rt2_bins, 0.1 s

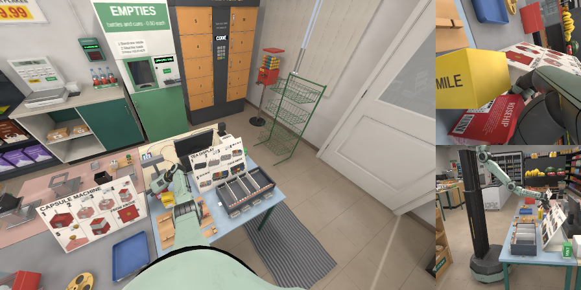R 738 158 85, 53 20 -82, -36 93 0, 85, tips 20 4 149, 31 108 150, 8 108 150, -13 49 78. Base. Head -21 43. Camera 108 -29 975, 68 -26 -68, -35 -94 0

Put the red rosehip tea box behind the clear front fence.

0 128 128 134 128 128 128 104 128 129 128 128 126 128 128 126 128 128 128 127 128 128 128 128 128
